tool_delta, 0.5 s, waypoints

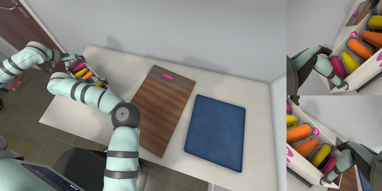R -262 584 318, 0 100 0, 72 0 69, 81, tips 10 -16 100, 18 88 103, 3 88 105. L -401 586 463, 1 100 0, -72 1 -70, 81, tips 10 17 100, 19 -88 104, 4 -87 105. Base. Camera 760, -4 91 42, 100 5 0

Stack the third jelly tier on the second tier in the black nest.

R500500502500501499485t499509503i500490502m500491501 L500500502500500498484t499491503i500510502m500510501 B500500500
